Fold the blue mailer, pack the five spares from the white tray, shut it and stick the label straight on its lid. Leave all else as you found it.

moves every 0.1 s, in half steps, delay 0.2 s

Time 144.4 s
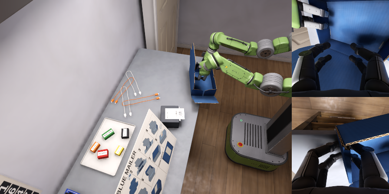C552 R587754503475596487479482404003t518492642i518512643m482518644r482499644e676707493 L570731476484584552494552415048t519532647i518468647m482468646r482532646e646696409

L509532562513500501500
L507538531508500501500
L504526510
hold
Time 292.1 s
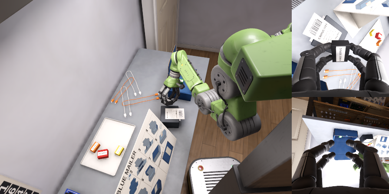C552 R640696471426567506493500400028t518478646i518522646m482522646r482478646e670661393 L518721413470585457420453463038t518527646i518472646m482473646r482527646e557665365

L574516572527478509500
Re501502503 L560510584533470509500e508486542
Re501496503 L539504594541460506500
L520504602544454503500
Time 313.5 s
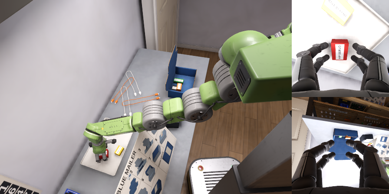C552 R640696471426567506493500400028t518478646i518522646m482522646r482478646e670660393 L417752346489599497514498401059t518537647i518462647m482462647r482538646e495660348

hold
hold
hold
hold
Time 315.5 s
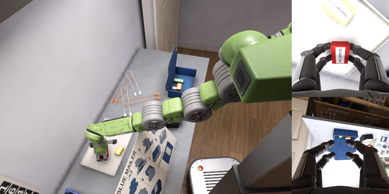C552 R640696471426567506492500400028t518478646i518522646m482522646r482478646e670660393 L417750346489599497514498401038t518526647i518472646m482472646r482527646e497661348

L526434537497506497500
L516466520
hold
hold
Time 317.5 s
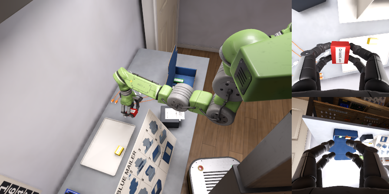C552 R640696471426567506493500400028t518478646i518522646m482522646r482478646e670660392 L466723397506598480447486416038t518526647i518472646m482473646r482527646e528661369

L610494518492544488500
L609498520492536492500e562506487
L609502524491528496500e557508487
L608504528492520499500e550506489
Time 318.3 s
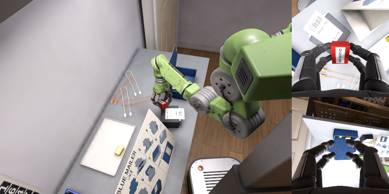C552 R641696471426567506493500400028t518478646i518522646m482522646r482478646e670660393 L510723409499594466416481449038t518526647i518472646m482473646r482527646e552663364

L593502558504488510500e516496518
Re501498503 L587502567511482511500e514504523
L577498574517474511500e512504529
Re501498503 L569498579521468513500e510502532
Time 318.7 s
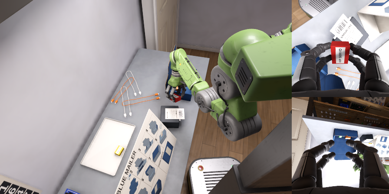C552 R641696471426567506492500400028t518478646i518522646m482522646r482478646e670660392 L530724421493595469422475443038t518526647i518472646m482473646r482527646e556663367

L561502586526460511500
L553510590529456508500
L543528588532456507500
L533548581531458504500
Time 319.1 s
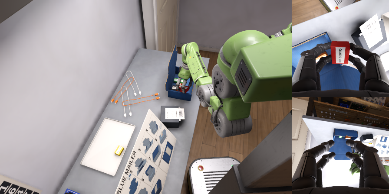C552 R641696471426567506492500400028t518478646i518522646m482522646r482478646e670660392 L543725440491598482443480420038t518526647i518472646m482473646r482527646e558664374

L525568565527464503500
L516580546522474500500
L508580527515484500500
L505572515509490499500
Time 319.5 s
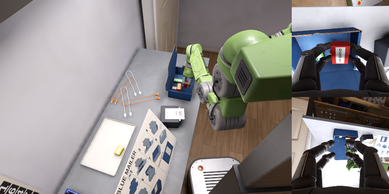C552 R641696471426567506492500400028t518478646i518522646m482522646r482478646e670660392 L548739454491600497466494406038t518526647i518472646m482473646r482527646e559669379

L503560503
L500554500
L497526501504500500500
L499508497
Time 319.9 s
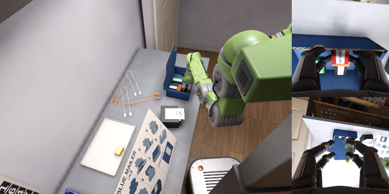C552 R641696471426567506492500400028t518478646i518522646m482522646r482478646e670660392 L549752457491600499470497405038t518526647i518472646m482473646r482527646e559673382

hold
hold
hold
hold
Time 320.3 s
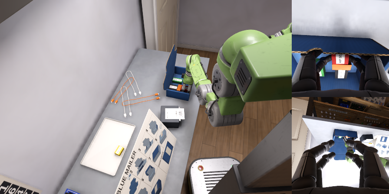C552 R641696471426567506493500400028t518478646i518522646m482522646r482478646e670660392 L549753457491600501470498405038t518526647i518472646m482473646r482527646e559674381

L498500499
hold
hold
hold
L501502498t500491497i500513496m500512497r500487496
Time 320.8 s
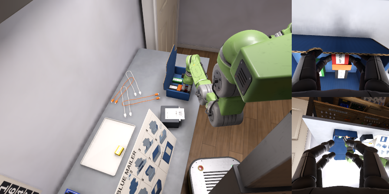C552 R641696471426567506493500400028t518478646i518522646m482522646r482478646e670660392 L549753457491600501470498405038t518526647i518472646m482473646r482527646e559674381

L501504498t500501500i500501500m500501500r500499500
Li500499500m500499500r500501500
L499496497t500501500i500499500m500499500r500502500
L497470497t500501500i500498500m500498500r500502500
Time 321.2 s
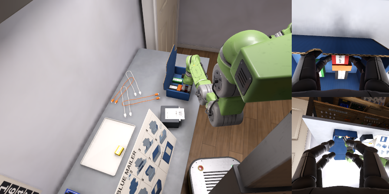C552 R641696471426567506492500400028t518478646i518522646m482522646r482478646e670660392 L549754457491600501470498405041t518528647i518471647m482472646r482529646e559674381

L495440491498502499500t500502500i500498500m500498500r500502500
L493414482494510500500t500504500i500496500m500497500r500503500
L489406469489520500500i500498500m500498500r500502500
L480410450482530497500m500498500
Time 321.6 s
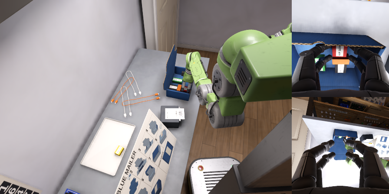C552 R641696471426567506493500400028t518478646i518522646m482522646r482478646e670660392 L548743455492600500467497406046t518530647i518469647m482469646r482531646e559671379

L470424433476540494500r500501500
L460446420472546490500
L451466410470548489500
L443482409470546488500
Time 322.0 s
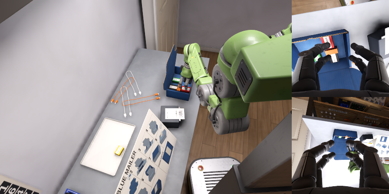C552 R641696471426567506493500400028t518478646i518522646m482522646r482478646e670660392 L542727442493599488443486419049t518533647i518467647m482468646r482532646e558665373

L436490410473542487500
L427496415478536486500
L420496421483528489500
L415494429489516491500
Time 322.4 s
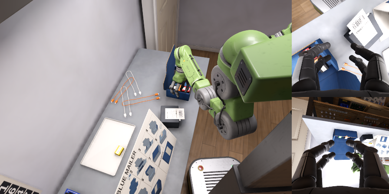C552 R641696471426567506493500400028t518478646i518522646m482522646r482478646e670660392 L529724424496596472420481444049t518533647i518467647m482468646r482533646e555663367

L409492438493506495500
L401490446498496499500
L399486451502486501500
L397484457505478504500
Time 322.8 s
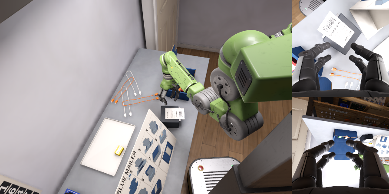C552 R641696471426567506492500400028t518478646i518522646m482522646r482478646e670660392 L510723410499595468416482449049t518533647i518467647m482468646r482533646e551664365

L395484460507470505500
L395486460510462508500
L395488460511454509500
L398492455509444510500
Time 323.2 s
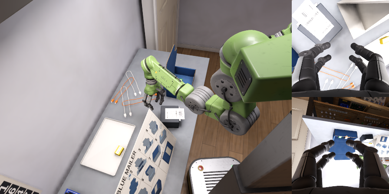C552 R640696471426567506492500400028t518478646i518522646m482522646r482478646e670660392 L488720403504596473429484431049t518533647i518467647m482468646r482533646e542664366

L402496450509434510500
L412502446507430509500
L421508441505428509500
L433514437503426508500
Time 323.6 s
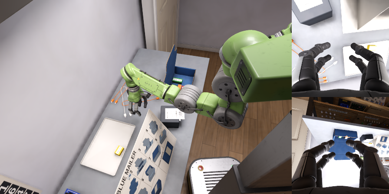C552 R640696471426567506492500400028t518478646i518522646m482522646r482478646e670660392 L468719393509598482468486406049t518533647i518467647m482468646r482533646e529661366

L442518432501426507500
L450520429498426506500
L453522426497426503500
L457524421497426503500
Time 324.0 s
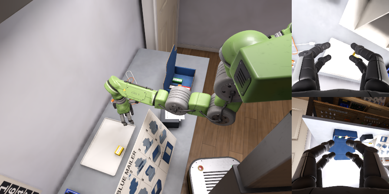C552 R640696471426567506492500400028t518478646i518522646m482522646r482478646e670660392 L455723380513598488521486403049t518533647i518467647m482468646r482533646e519659362

L459524418497426503500
L460524414497428501500
L463522413497432501500
L468518421498442499500
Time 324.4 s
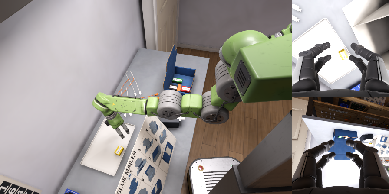C552 R640696471426567506493500400028t518478646i518522646m482522646r482478646e670660393 L445729363518598495568483429049t518533647i518467647m482468646r482533646e510656355

L474514433498454499500
L485506459499474502500
hold
hold
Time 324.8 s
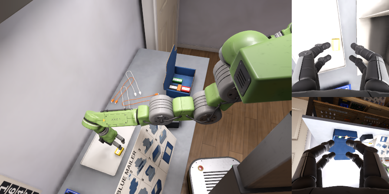C552 R640695471426567506493500400028t518478646i518522646m482522646r482478646e670660393 L439732350520598500588482455049t518533647i518467647m482468646r482533646e502654349

hold
L503498499500500500500
hold
L501514498t500499500i500502500m500501500r500499500
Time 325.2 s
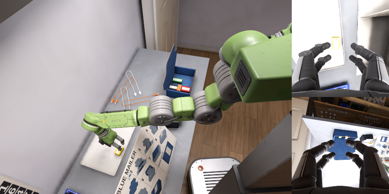C552 R640696471426567506492500400028t518478646i518522646m482522646r482478646e670660393 L440732350519598500588483455049t518533647i518467647m482468646r482533646e503654349

L500540500t500494499i500509498m500508499r500492499
L501558503497500501500t500498500i500502500m500502500r500498500
L503562503t500495499i500506499m500506499r500494499
L501556503t500501501i500497501m500498501r500502501
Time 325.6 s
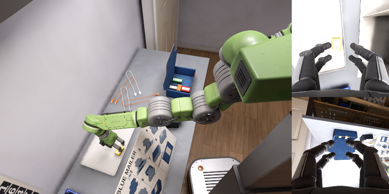C552 R640696471426567506493500400028t518478646i518522646m482522646r482478646e670660393 L439740350520598499588482456041t518529646i518473646m482472646r482528646e501657349

L502546501
L503538499
L503534497i500499500r500501500
L501524498
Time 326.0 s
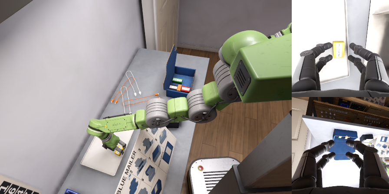C552 R640696471426567506493500400028t518478646i518522646m482522646r482478646e670660393 L440750351520598499588482456044t518530647i518470647m482470647r482530647e499660349

hold
Lt500500499
hold
hold
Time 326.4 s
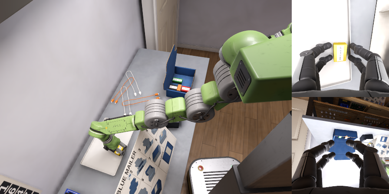C552 R640696471426567506492500400028t518478646i518522646m482522646r482478646e670660393 L439754351519598499588482456044t518530647i518470647m482471646r482530647e498661349

hold
Lt500498500i500503500m500502500r500497500
Lt500492500i500508500m500508500r500492500
Lt500489500i500512500m500511500r500488500
Lt500489500m500510500r500489500
Lt500497499i500506498m500506498r500493498
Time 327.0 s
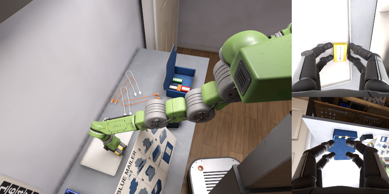C552 R640696471426567506492500400028t518478646i518522646m482522646r482478646e670660393 L439754351519598499588482456032t518524646i518476647m482476647r482524647e498661350

Lt500491496i500515494m500515494r500484494
Lt500485493i500525489m500524489r500476489
Li500524490m500524490
L503494499m500523491
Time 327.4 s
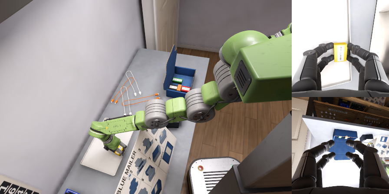C552 R640696471426567506492500400028t518478646i518522646m482522646r482478646e670660393 L439754351519598499588482456029t518523646i518478646m482477646r482523646e498661349

L504470502499502502500i500523491e516506503
Re499504502 L506442507499506502500e528506505
L512422522502514501500
L519418536502520501500
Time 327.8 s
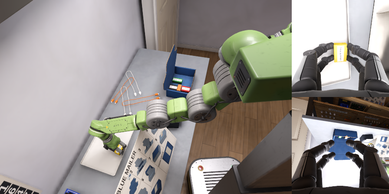C552 R640695471426567506493500400028t518478646i518522646m482522646r482478646e670660393 L440748352518598498587483454029t518522646i518478646m482478646r482522646e502662350

L514444528500514500500
L507478509
hold
hold
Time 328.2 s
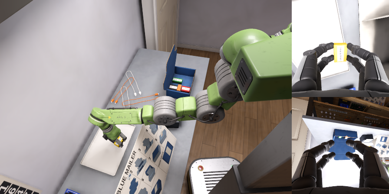C552 R641696471426567506493500400028t518478646i518522646m482522646r482478646e670660393 L442737357517598497583484446029t518522646i518478646m482478646r482522646e507660352

hold
hold
L504496500
L504496500
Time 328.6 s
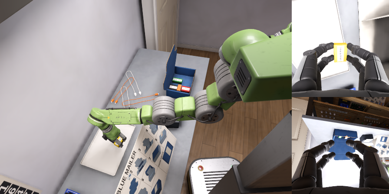C552 R640695471426567506493500400028t518478646i518522646m482522646r482478646e670660393 L442737357518598497583483446029t518522646i518478646m482478646r482522646e506660352

hold
hold
hold
L519484527499526502500
L536468559498552504500
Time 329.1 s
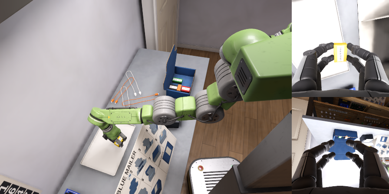C552 R640696471426567506492500400028t518478646i518522646m482522646r482478646e670660393 L442737357518598497583483446029t518522646i518478646m482478646r482522646e506660352

L546460576497566503500
L550456577496570500500
L553458576493572497500
L551460574491574496500
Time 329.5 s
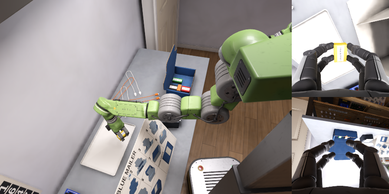C552 R640696471426567506492500400028t518478646i518522646m482522646r482478646e670660393 L449731369513599489558483420029t518522646i518478646m482478646r482522646e517662359

L555464571489574491500
L558466568488572488500
L565470566488572488500
L576474562487570486500e544504525
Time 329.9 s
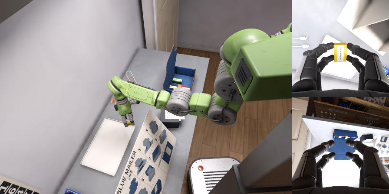C552 R640696471426567506493500400028t518478646i518522646m482522646r482478646e670660393 L460723384507597476508475403029t518522646i518478646m482478646r482522646e526662366

L587480556487570486500
L596488549487568486500
Re501502503 L602498541490560487500e559494499
L605506535491550490500
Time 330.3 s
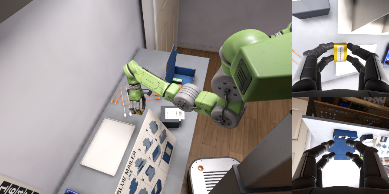C552 R640696471426567506493500400028t518478646i518522646m482522646r482478646e670661393 L476718397500593464458468415029t518522646i518478646m482478646r482522646e537663369

L606512532493542491500
L605516533497534492500
L604516537500526496500e540508488
L601516543502518496500
